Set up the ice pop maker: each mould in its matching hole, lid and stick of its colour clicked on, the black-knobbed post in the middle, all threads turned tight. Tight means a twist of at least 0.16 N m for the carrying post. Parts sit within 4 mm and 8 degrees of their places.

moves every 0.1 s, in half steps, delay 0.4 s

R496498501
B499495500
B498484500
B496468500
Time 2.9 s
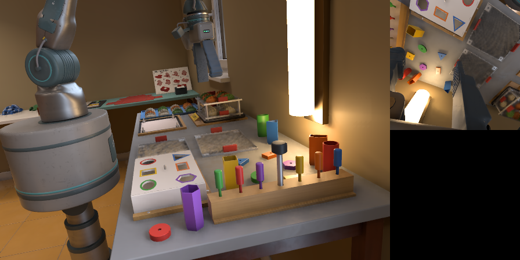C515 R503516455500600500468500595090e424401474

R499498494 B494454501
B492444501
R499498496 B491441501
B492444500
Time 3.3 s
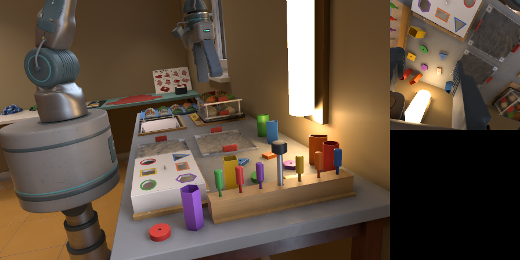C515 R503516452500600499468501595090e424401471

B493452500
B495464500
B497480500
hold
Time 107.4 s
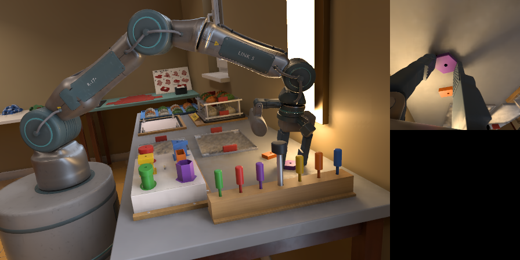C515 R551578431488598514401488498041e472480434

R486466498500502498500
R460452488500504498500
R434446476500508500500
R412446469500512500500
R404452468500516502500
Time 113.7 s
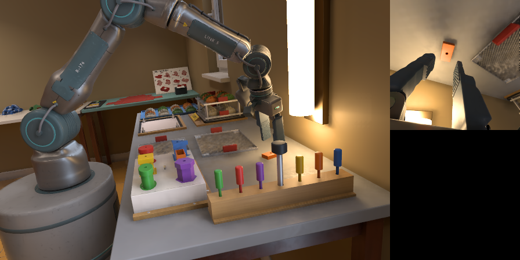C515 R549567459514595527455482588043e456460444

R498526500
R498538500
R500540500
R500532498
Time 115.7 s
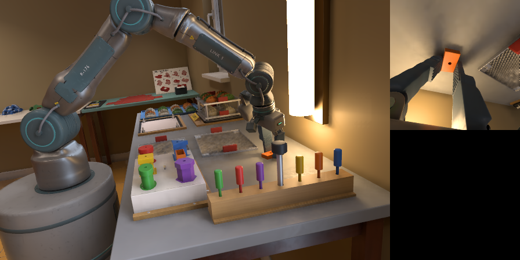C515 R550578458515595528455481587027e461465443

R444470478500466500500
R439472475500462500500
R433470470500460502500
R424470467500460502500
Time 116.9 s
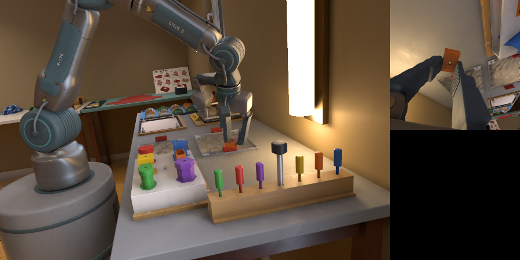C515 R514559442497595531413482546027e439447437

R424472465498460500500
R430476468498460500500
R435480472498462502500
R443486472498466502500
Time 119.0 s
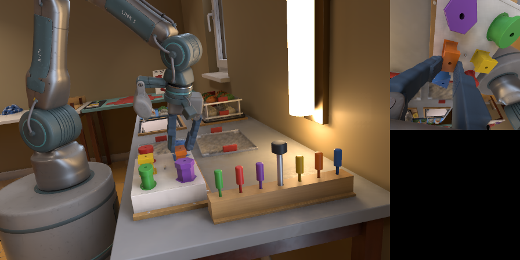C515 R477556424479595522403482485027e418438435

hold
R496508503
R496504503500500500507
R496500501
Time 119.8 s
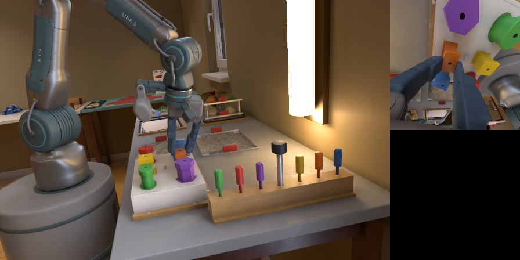C515 R477557424480596521403483485028e419439435

R496494501
R494484501
R496470499
R505456491
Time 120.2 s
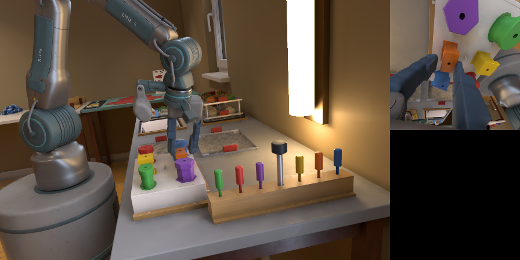C515 R477557424479595521403482485038e419439435

R513448482500502500492
R522458472498508500500
R525474468494516501500
R529486465490524500500
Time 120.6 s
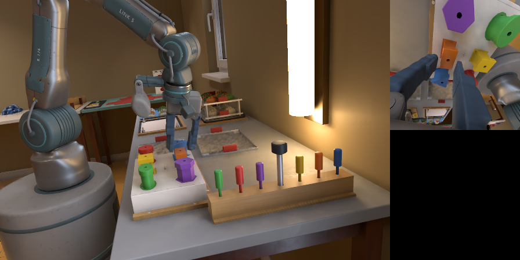C515 R476554423479595521403483485038e417438435

R531488465488530500500
R534490460488534498500
R538492456488536498500
R541494451488534498500
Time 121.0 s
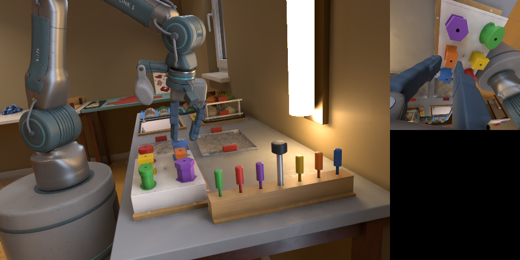C515 R481546417481596521402482493030e416438434

R545494449487534496500
R546494446487534496500
R544494447487534494500
R543496451487532494500
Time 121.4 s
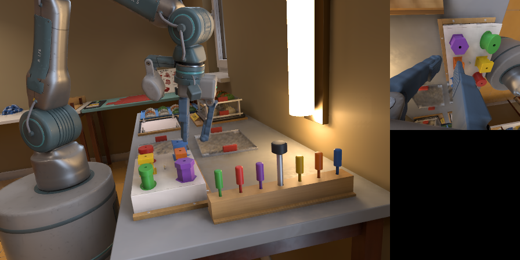C515 R489545409486598516403483518030e420439432

R539496453487532492500
R536496458487532492500
R530496461487532492500
R529500463489526494500
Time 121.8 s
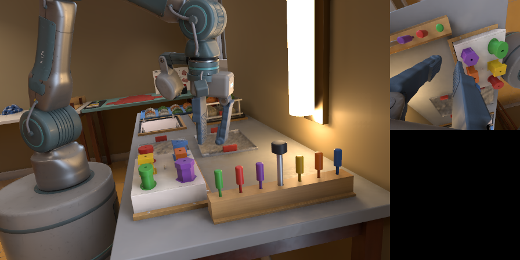C515 R499544398492599511410488542030e425442428

R529504465491518495500
R524510472493510497500
R517514479
R507508491
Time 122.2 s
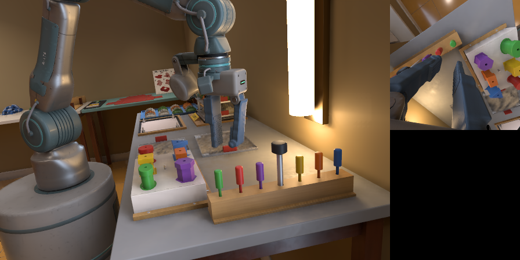C515 R506544389498600503421497562030e428444426

hold
R498496502
hold
R498500500
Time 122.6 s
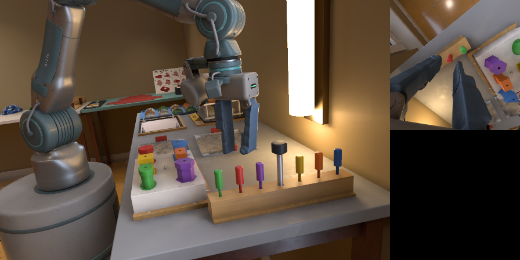C515 R511547383500600500425500567030e432446423

R498510500
R498522500
R498536502
R498544502
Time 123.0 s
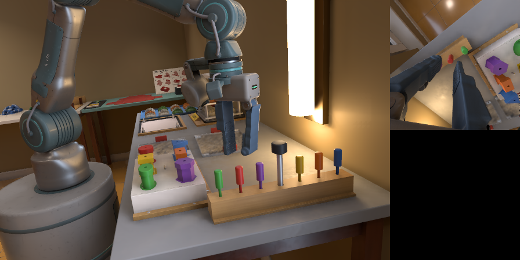C515 R511547383500600500425500566030e433447423

R498544502
R498538500
R498526500
R500518498
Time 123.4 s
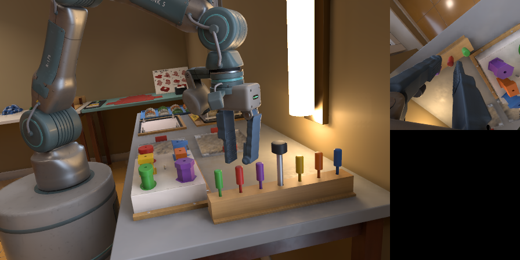C515 R511553383500600500425500566030e434448422

hold
R498500500
hold
R496496503500500500471
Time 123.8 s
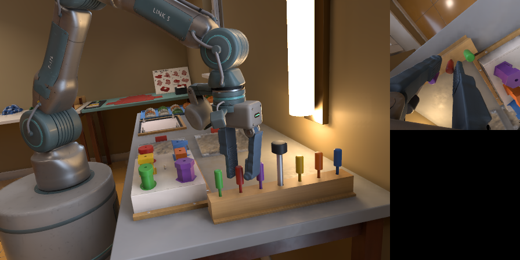C515 R512560383500600500425500566030e437450421

hold
hold
R498498500
hold
hold
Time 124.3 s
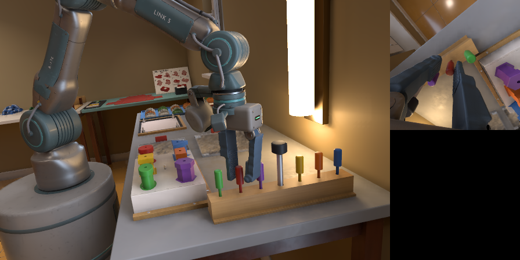C515 R512561383500600500425500566030e438450420

hold
hold
hold
hold
R498488502
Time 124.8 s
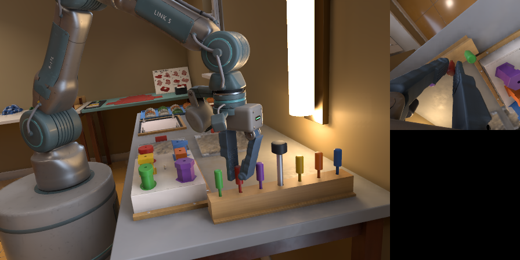C515 R512561383500600500425500566015e438450420

R498472502
R498448502
R496426501
R489410508
R477402520
R459414539
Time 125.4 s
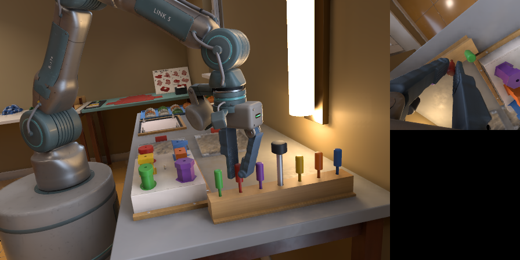C515 R512559383500600500425500566014e437450421

R442434556
R428458568
R422474573
R420486573
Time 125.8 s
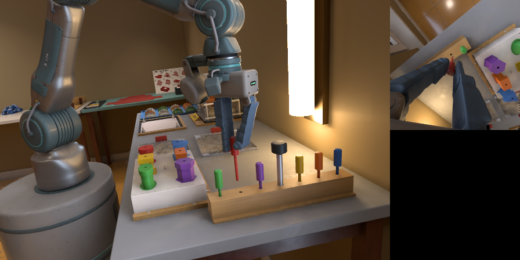C515 R510542384500600500425500566014e430445424

R420492573
R419494575
R419494575500502502500
R419494575
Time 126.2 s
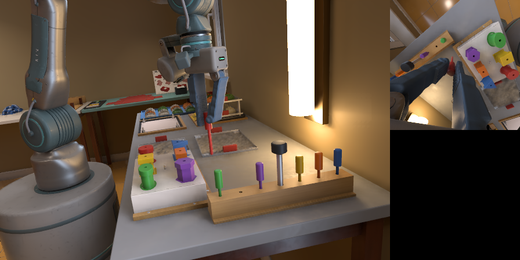C515 R497533397500600499425501566014e415438434

R421494575
R421496575
R421496575
R422500571502500500500
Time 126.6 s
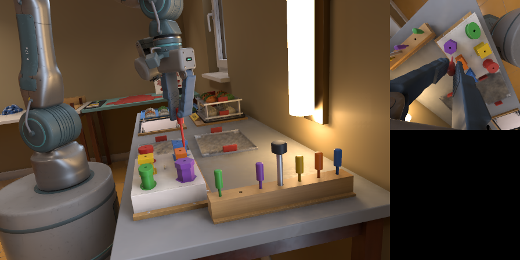C515 R481532412500600499426501567014e398433442

R429504566
R445512551
R467518534502502502500
R482516515
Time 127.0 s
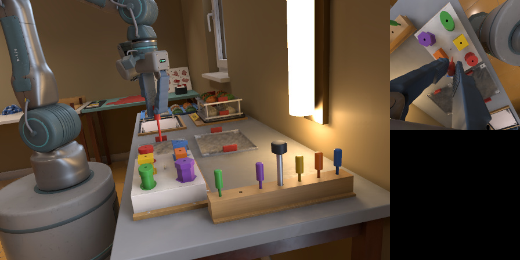C515 R465531427500600498426501567014e379433448

R493508505
hold
hold
hold
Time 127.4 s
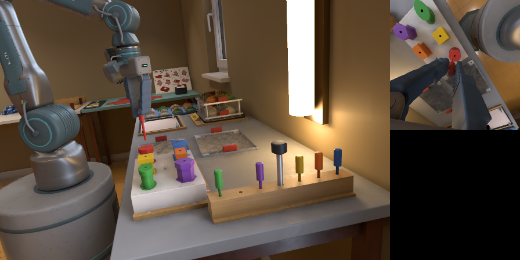C515 R454534438501600499426501568014e367435448

R498508500
R500518500502500502500
R500522500
R500520500
R498520500
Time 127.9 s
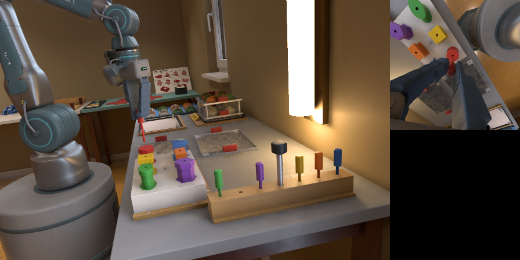C515 R453535438500600500427500568014e367435448

R498524500
R498538500
R498552500
R498552500
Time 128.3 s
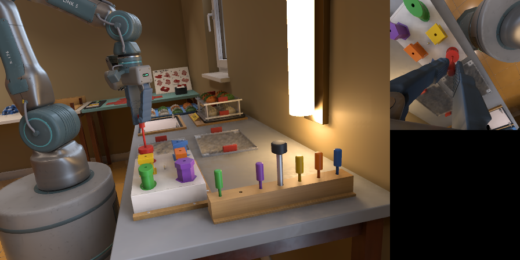C515 R454539438499600501427499568014e369434448

R498542500
R496530501
R498524500
R498522498
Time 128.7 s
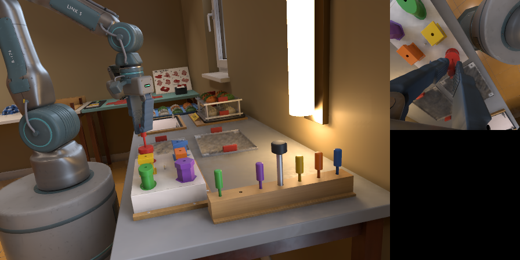C515 R454547438499600501427499568014e374434447

R496526501
R496528501
hold
hold
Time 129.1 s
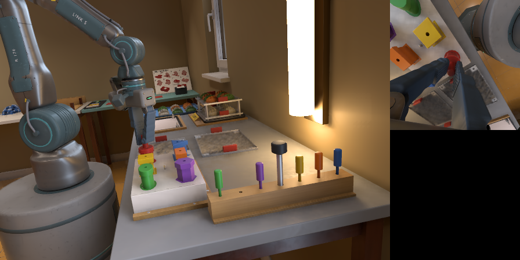C515 R454553438499600500427499568014e379433447

hold
R496510501
R496506501500500502507
R496502503
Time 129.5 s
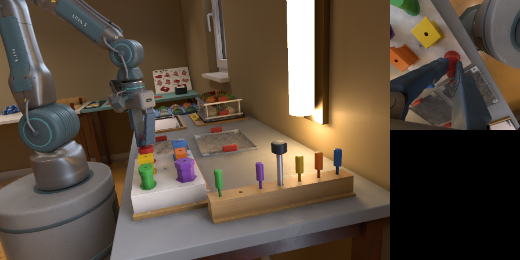C515 R454555438500600500426500568015e379433447

R496500503500500502511
R496498503
R498496500
hold
R498496498
R496484501
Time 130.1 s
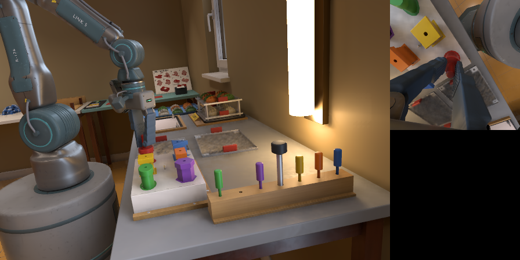C515 R454555439500600500426500568025e379433447

R496468503
R496450503
R502442498
R510460488
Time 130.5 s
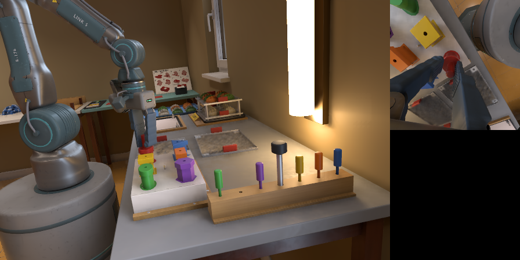C515 R454555439499600500426499568025e379433447

R519490479500500498500
R516514483
R507520493
R498522500
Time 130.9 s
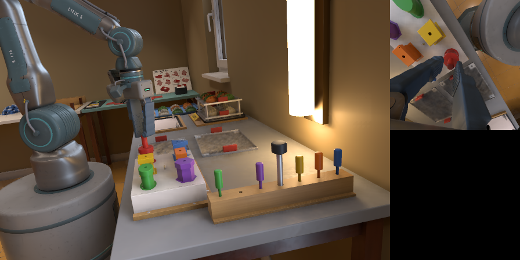C515 R453546439499600500426499568025e373434447

R496526501
R496528501
hold
hold
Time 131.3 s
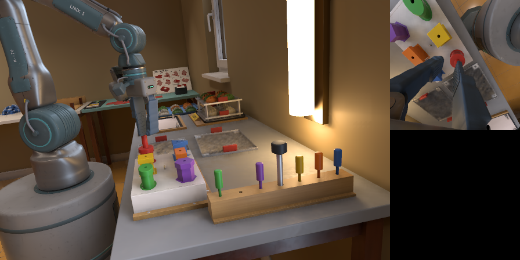C515 R457546436500600500426500568025e376433447

R496518501
R498508500
R498498500
R498488500
R496476503
R498462502
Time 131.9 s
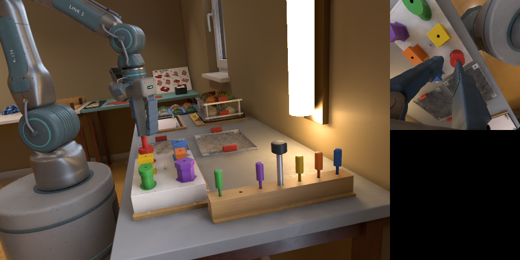C515 R456546436500600501426500568025e376433447

R511448494
R531438481500500500505
R564450466500508500500
R588472454500516500500
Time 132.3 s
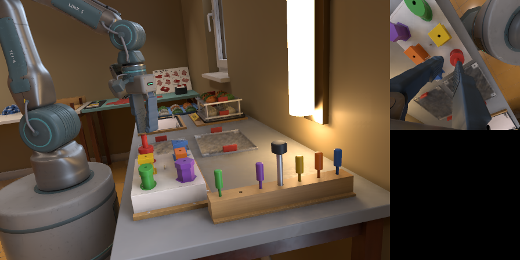C515 R456543436500600500426500568025e375434448

R601490448500520500500
R601496446500518500500
R599498446498518500500
R599500446498518498500
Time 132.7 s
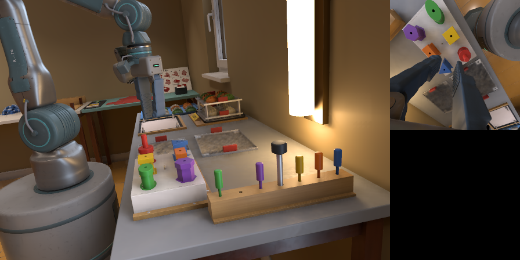C515 R465533432500600500429500570030e377433448

R599500448498516498500
R599498448500516498500
R599498448500516498500
R599500448500516498500
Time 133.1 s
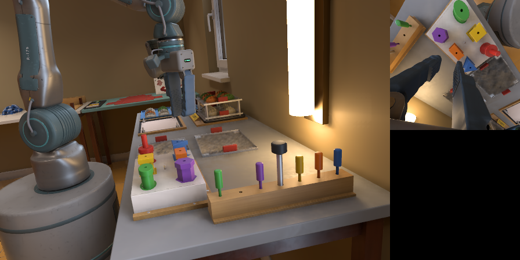C515 R486532421499600500439499579030e398434443

R598500450498516498500
R600498450498516498500
R600500450500518498500
R597504448500518498500
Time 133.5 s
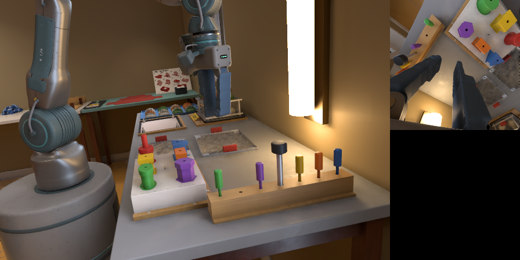C515 R507532410499600501448499585030e418438436

R592514451500518498500
R584526457498518498500
R565542466
R545552477
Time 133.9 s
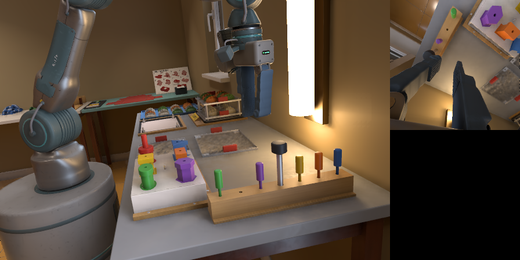C515 R528533399499600501459499591030e438448429

R522550488499500496500
R508540497
R500520500
hold
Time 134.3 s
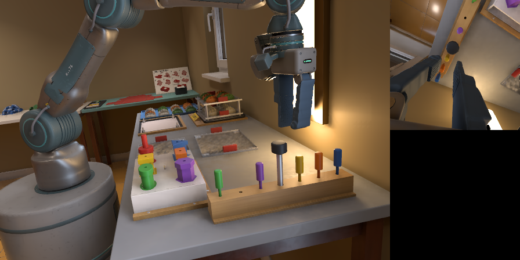C515 R544539390499600500468499595030e454462422

hold
R496498503
hold
hold
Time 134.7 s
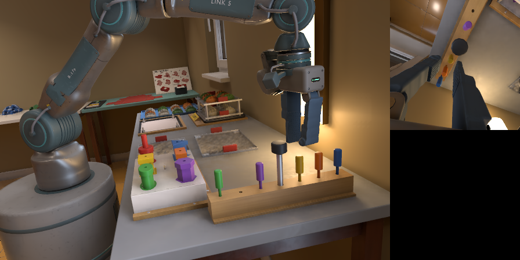C515 R546547389500600500468500595030e458466421

R498508500
R498522500
R498538500
R498544500498502502500
R496544501
R496536501500500500500
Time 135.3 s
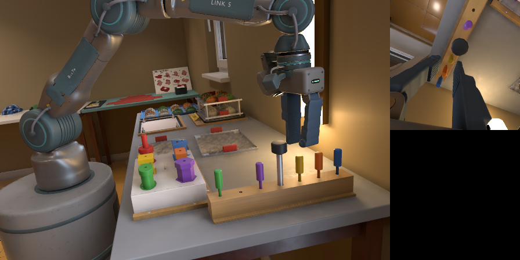C515 R546548389500600500468500595030e458466421

R498526498
R498518498
R498508498
hold
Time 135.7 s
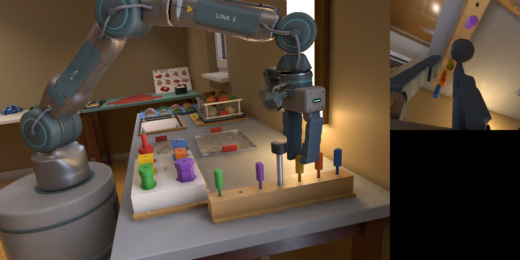C515 R546557389499600499469500595030e460468420

hold
R498496502500500500470
hold
hold
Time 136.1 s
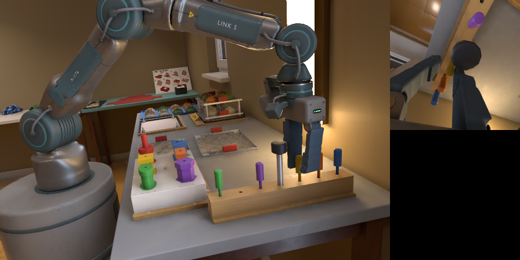C515 R546561389499600500468500595030e461470419

hold
R496494501
R496480501
R498462500
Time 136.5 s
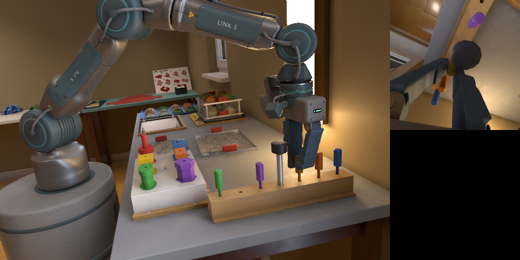C515 R546561389499600500468500595015e461470419

R498432502
R496412503
R494394503
R488390504
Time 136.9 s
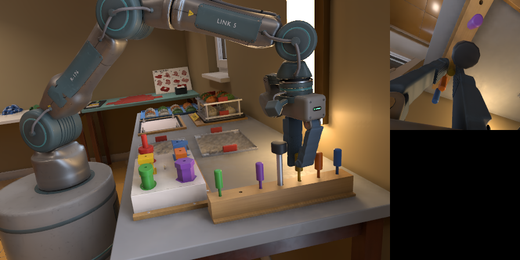C515 R546559389499600500468500595014e460469420

R481390507
R471392511
R456400515500498500500
R441410521
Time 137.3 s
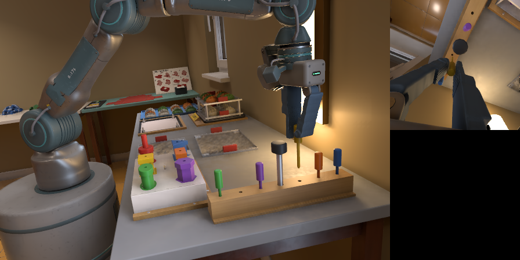C515 R546541389500600500468500595014e457466421

R421432528500498500500
R408452533500496500500
R398476536
R394488537500496502500
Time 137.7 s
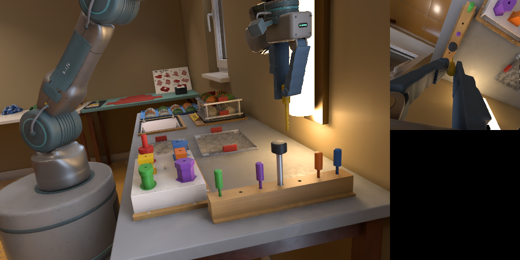C515 R539520391500600500468500595014e451459423

R392496537500496502500
R394496537500496502500
R394496537
R394496537500496502500
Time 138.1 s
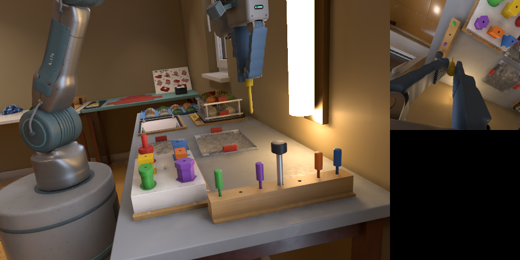C515 R521512398500600499466501594014e434446429

R392498537
R393498539500496500500
R395498539500496500500
R394502537
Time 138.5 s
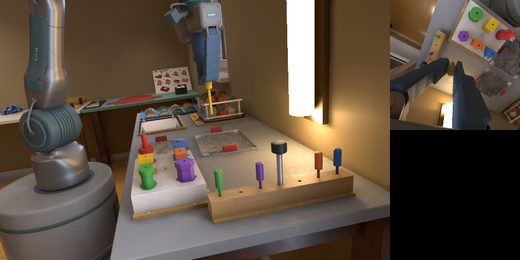C515 R500512405500600499464501593014e414437436

R400516534502496502500
R408530533502496502500
R427544526
R446554518
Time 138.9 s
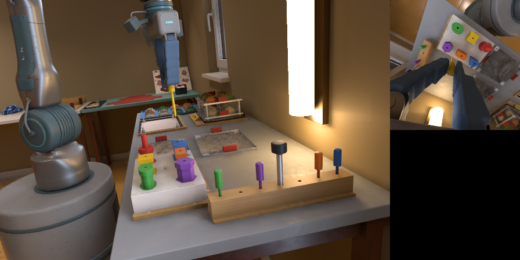C515 R478513413501600499461501592014e393433444

R465564511
R477568508
R488558504
R494540501
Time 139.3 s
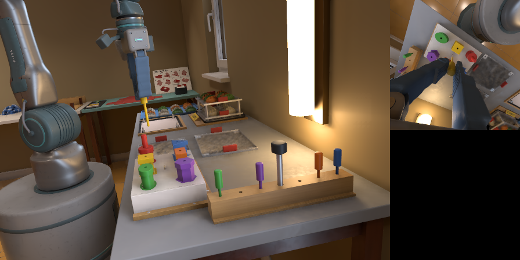C515 R461520418500600500459500591014e376433450

R498520500
hold
hold
hold
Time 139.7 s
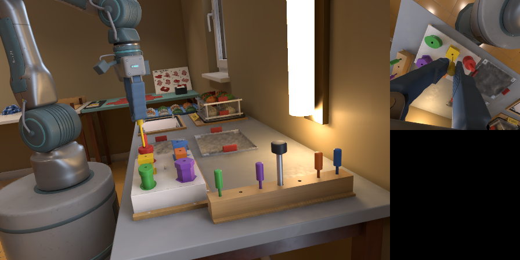C515 R458533420500600500459500591014e375434450

R500508500500498500500
R500518498
R500520498
R500518500
R498518500
